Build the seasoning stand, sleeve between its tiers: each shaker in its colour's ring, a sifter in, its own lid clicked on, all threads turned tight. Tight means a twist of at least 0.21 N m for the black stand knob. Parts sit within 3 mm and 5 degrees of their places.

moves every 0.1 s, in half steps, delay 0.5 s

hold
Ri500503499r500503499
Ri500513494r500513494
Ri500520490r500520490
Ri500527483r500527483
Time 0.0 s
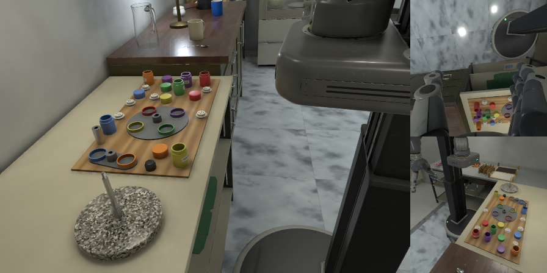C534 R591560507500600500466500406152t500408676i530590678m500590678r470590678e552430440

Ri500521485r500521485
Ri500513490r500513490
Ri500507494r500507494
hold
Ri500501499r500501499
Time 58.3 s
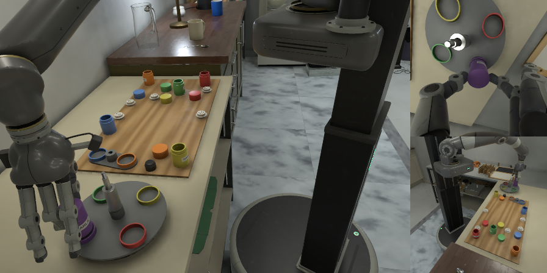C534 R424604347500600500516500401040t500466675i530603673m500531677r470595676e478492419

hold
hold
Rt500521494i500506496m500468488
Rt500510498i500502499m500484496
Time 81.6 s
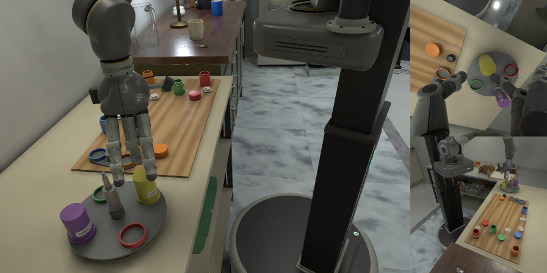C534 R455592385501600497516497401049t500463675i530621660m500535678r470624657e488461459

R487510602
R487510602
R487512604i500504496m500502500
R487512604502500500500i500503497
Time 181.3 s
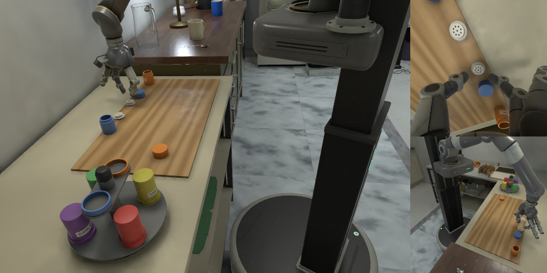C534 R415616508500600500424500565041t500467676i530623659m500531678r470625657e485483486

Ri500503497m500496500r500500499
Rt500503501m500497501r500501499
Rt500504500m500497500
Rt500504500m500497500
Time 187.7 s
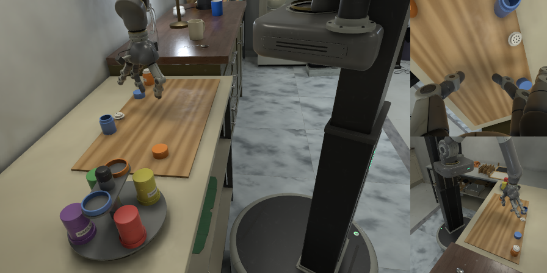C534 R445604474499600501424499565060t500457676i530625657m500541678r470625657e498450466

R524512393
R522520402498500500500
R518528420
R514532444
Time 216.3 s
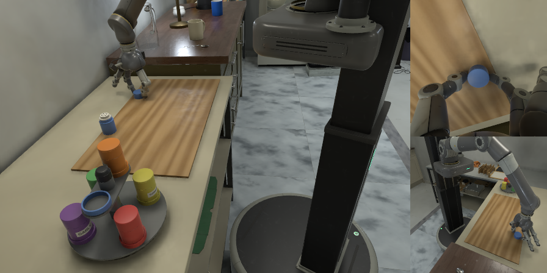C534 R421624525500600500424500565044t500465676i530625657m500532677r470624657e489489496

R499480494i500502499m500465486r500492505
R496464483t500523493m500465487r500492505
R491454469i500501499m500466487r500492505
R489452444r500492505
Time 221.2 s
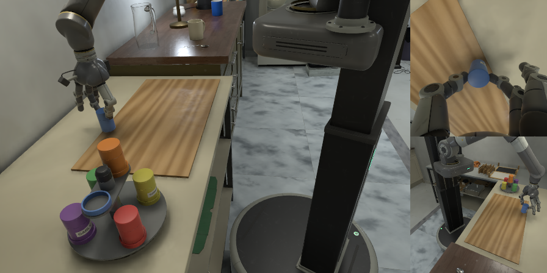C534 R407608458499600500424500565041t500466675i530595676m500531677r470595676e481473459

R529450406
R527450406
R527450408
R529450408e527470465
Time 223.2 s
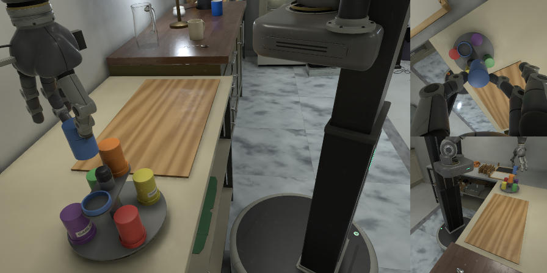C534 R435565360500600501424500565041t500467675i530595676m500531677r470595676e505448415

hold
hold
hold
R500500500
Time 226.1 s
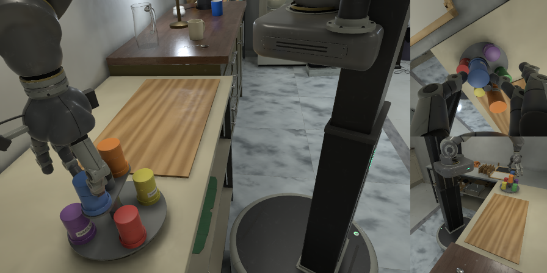C534 R439585347499600501424499565048t500463675i530595676m500534678r470595676e500461402

R509444506i500509492r500507494
R524438518
R548442532500500498500t500499501i500503498
R564452543499500498500r500506495
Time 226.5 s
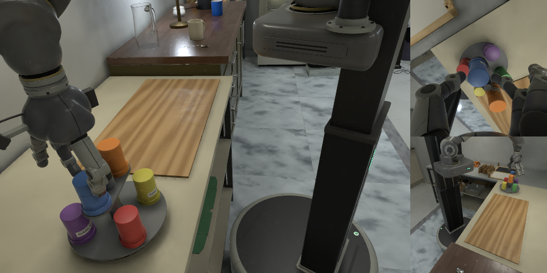C534 R439582347499600501424498565056t500459675i530615665m500539678r470613667e501460403

R570464548
R568478550
R561494544r500505496
R548506532r500505496
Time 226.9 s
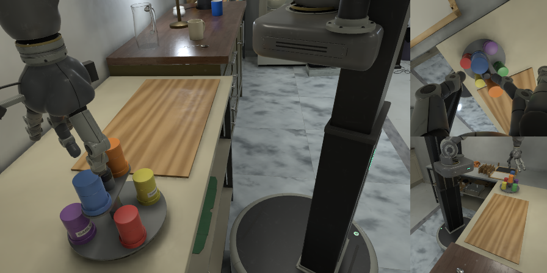C534 R444570351499600501424499565057t500459675i530624657m500539678r470615665e507449407

R532512522r500505496
R517510513500500498500r500504497
hold
R502502500
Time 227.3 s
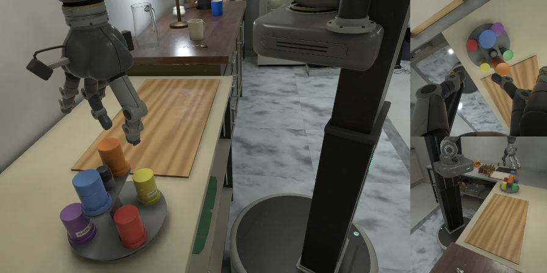C534 R459565361499600500424499565058t500458676i530625657m500539678r470619662e518437415

hold
R500500500
hold
hold
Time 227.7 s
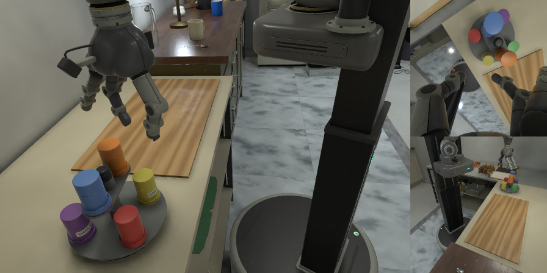C534 R464567364500600500424500565058t500458676i530625657m500539678r470624658e520435417

hold
hold
hold
hold
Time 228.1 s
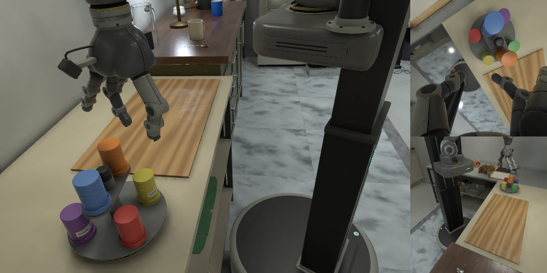C534 R464567364500600500424500565058t500458676i530625657m500539678r470624658e519435417

hold
hold
hold
hold
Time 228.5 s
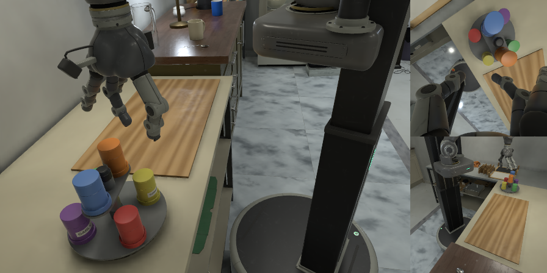C534 R464567364500600500424500565058t500458676i530625657m500539678r470624658e519435417

hold
hold
hold
hold
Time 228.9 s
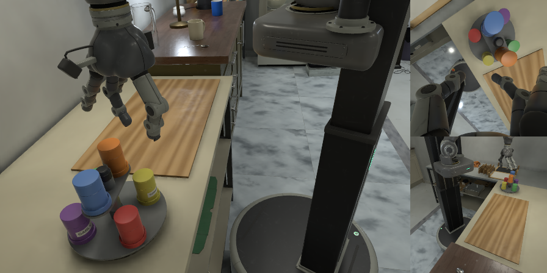C534 R464567364500600500424500565058t500458676i530625657m500539678r470624658e519435417

done
